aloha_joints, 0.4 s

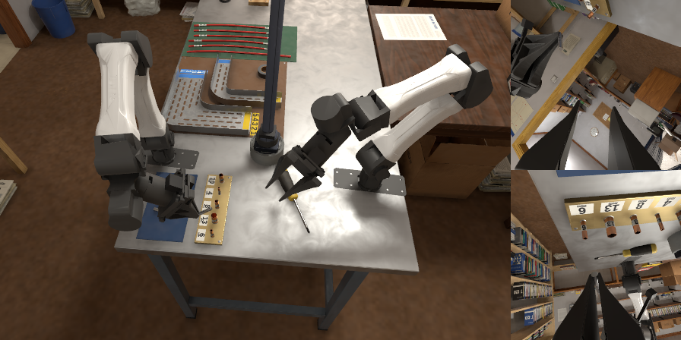R joints 15 -1 114 66 40 -90, 293 -133 108, -19 74 -64, -97 -25 -1, 7. L joints 61 -41 147 7 111 37, 242 48 169, 73 -58 -36, 41 79 -45, 38. Camera 662 68 814, -59 -9 -80, -15 99 0
[1.060, -0.723, 2.570, 0.116, 1.932, 0.645, 0.51, 0.257, -0.010, 1.994, 1.147, 0.698, -1.568, 0.09]

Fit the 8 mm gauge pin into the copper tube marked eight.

[1.155, -0.514, 2.522, -0.076, 1.935, 0.667, 0.51, 0.312, 0.013, 2.011, 1.059, 0.496, -1.516, 0.00]
